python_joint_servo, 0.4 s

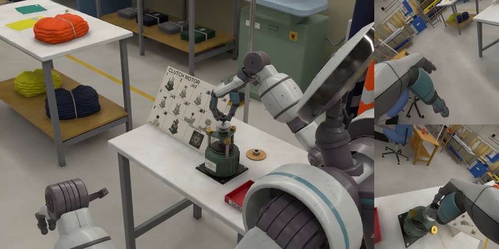R joints 65 32 -1 90 55 -99 -29, 789 -388 1023, -1 -1 -100, 77 64 -1, 15, tips 37 41 151, 33 82 155, 8 70 152. L joints 40 39 11 121 41 -99 11, 635 436 1001, 0 0 -100, -100 0 0, 119, tips 21 13 152, 30 -130 154, 6 -130 154. Torso joints 469. Base. Camera -319 856 1924, 63 -60 -49, -69 -73 0
right.servo_j([1.133, 0.557, -0.021, 1.564, 0.958, -1.729, -0.514])
right.gripper.move(0.015)
right.move_thumb(0.037, 0.041, 0.151)
right.move_index(0.033, 0.082, 0.155)
right.move_middle(0.008, 0.070, 0.152)
left.servo_j([0.691, 0.682, 0.197, 2.103, 0.714, -1.725, 0.193])
left.gripper.move(0.119)
left.move_thumb(0.021, 0.013, 0.152)
left.move_index(0.030, -0.130, 0.154)
left.move_middle(0.006, -0.130, 0.154)
torso.move(0.469)
base.move(0.000, 0.000, 0.000)

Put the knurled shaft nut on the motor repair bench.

right.servo_j([1.135, 0.556, -0.022, 1.563, 0.956, -1.730, -0.511])
right.gripper.move(0.000)
right.move_thumb(0.034, 0.061, 0.145)
right.move_index(0.031, 0.068, 0.151)
right.move_middle(0.008, 0.063, 0.149)
base.move(0.000, 0.000, 0.001)
